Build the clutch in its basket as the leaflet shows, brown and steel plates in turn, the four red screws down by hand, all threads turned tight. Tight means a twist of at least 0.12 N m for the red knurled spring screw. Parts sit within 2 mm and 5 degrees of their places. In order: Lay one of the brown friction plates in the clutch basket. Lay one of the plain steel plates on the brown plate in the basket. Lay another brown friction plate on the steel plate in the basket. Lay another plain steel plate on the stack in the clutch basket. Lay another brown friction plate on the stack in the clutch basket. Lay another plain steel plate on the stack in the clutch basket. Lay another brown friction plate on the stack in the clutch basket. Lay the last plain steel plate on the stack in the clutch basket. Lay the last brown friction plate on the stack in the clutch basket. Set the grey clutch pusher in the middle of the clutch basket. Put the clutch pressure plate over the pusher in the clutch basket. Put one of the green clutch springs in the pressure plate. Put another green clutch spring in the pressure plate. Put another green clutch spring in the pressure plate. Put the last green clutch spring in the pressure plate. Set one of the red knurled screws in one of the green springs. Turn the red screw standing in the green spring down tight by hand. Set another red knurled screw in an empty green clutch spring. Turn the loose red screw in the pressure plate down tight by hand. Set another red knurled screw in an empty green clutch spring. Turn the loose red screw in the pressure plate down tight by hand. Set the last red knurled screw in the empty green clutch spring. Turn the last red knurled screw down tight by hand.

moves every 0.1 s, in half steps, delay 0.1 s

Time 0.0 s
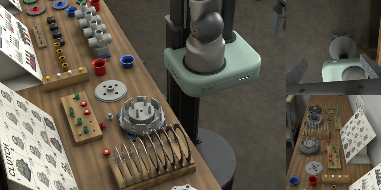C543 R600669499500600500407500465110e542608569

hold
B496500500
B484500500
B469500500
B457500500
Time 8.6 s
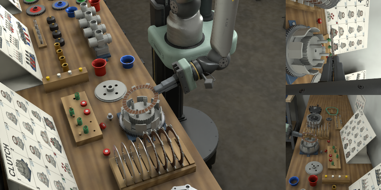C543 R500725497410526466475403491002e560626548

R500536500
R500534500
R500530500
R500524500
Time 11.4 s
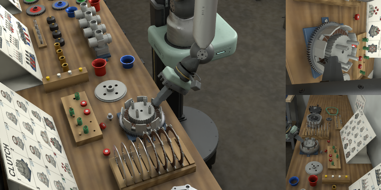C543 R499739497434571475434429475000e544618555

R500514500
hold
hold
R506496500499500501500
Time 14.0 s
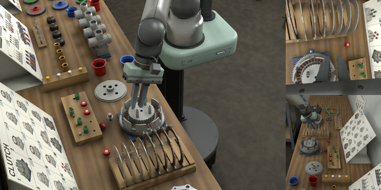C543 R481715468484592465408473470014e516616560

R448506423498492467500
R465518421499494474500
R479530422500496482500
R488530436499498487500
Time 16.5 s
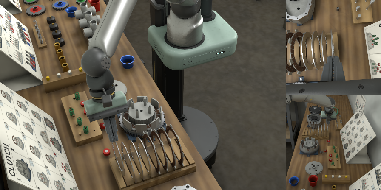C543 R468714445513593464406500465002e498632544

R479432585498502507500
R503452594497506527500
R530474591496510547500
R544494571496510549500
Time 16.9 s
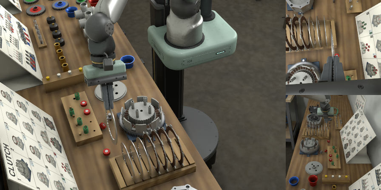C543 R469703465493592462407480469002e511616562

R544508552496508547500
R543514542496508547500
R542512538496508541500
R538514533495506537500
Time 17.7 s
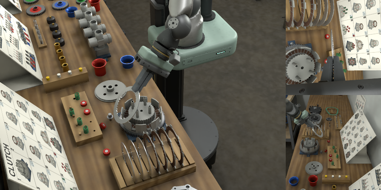C543 R487710484435565461436426482002e535610573

R547526547492510555500
R548532551491512559500e567538416
R541540544493510552500
R529544533495508539500
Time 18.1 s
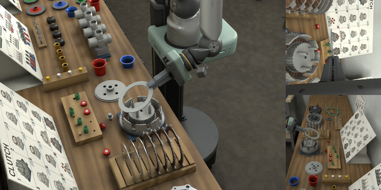C543 R497717494412531464471405491002e549618557

R514542519497504524500
R505536506499502508500
R500520503
hold
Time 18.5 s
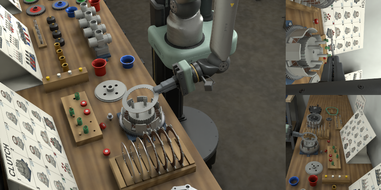C543 R499724497408521465481402493002e557626546

hold
hold
R499516499
R499530499
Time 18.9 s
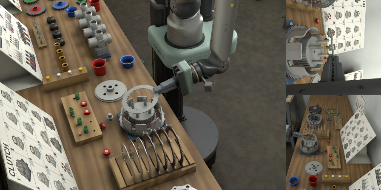C543 R499726497408521466480402493002e558627545

R501534499
R501532501
R500530500
R499526501
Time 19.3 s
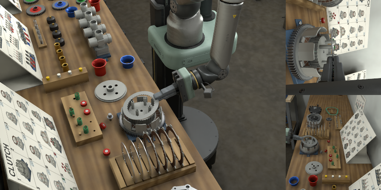C543 R499733497408521466480402492002e561633539

R500522500
R500518500500500500510
R500510500500500500508
R500504500
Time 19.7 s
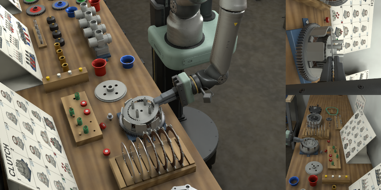C543 R499737497408521466480402492010e562636536

hold
R503500500
R512496505
R524494508
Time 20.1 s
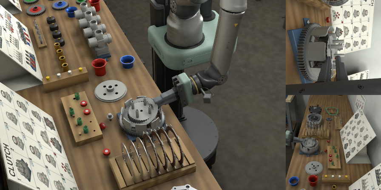C543 R500737497408521466480402492009e562636536

R525494510
R519496507
R510496505
R504498502
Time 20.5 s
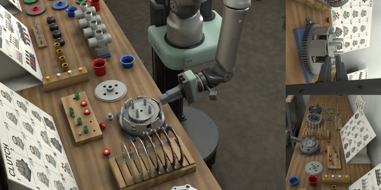C543 R504735499408521466480402492009e564635539

hold
hold
R500496500503500489491
R499490499510500475500
R493488498515500460500
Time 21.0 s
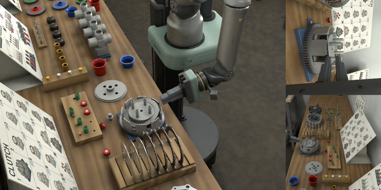C543 R505735499410527466474404490000e560630543

R486492496518500452500
R479496495520500450500
R476504492517500453500
R482514492510500467500
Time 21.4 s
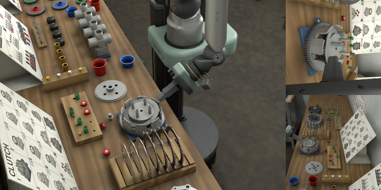C543 R501734498426561473443421478000e543617557

R492522494505500485500
R497524497503500495500
R500518500
R500514500
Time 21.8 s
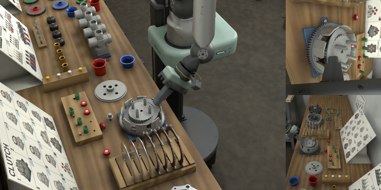C543 R499738497434571475434429475000e541618555

R500514500
hold
R501502501
R505496503499498501500
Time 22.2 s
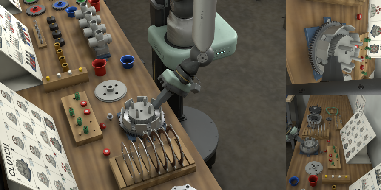C543 R499740497434571475434429475000e542619553

R511490503497498505500
R519478507494500514500
R526472509493502519500
R525474510493500519500
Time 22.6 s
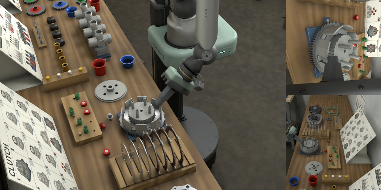C543 R502737498429565473439424477000e545618555

R518480508495500515500
R510490505
R503498500
hold
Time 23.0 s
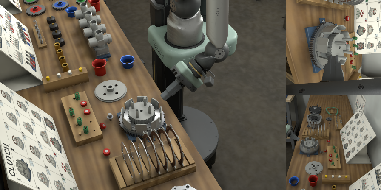C543 R506733499424558471446418480000e548618556

R500500500499500501500
hold
hold
R502480496501498492510
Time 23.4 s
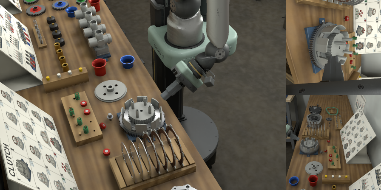C543 R506733499423557471447418480000e548618556

R506456489501496480514
R506436476501494462500
R507428459502492448500
R503444449502490445500
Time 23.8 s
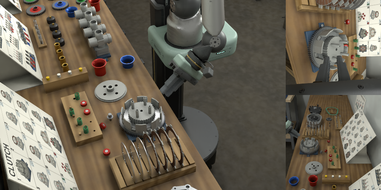C543 R507723495439572469431432477014e537610574

R502468442500490449500
R499478439500490452500e468500497
R498480440500490452500e460504482
R498484438500492452500e457510466
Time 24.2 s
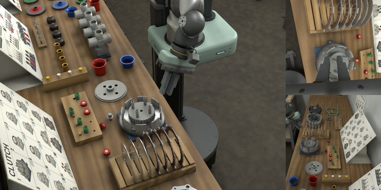C543 R507714481478591465410467471014e529610575

R503490434499490453500
R510508427498490459500
R516526422499494469500
R517532434500496479500
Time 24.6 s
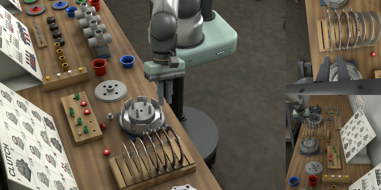C543 R508714467505593464406492466014e519615562

R512524457499498487500
R507512481
R503504495
hold
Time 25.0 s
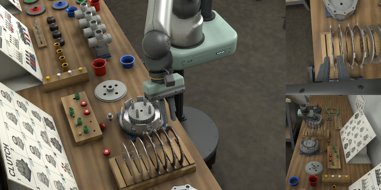C543 R510718458513592464406500465014e516618556

hold
R502514496
R503526492500498500500
R506530489
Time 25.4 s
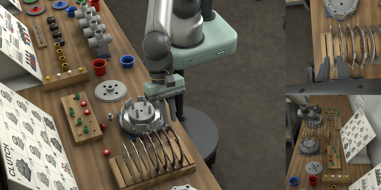C543 R510720458513592464406500465014e515619554

R505524490
R503514495
R500504497500500500486
hold
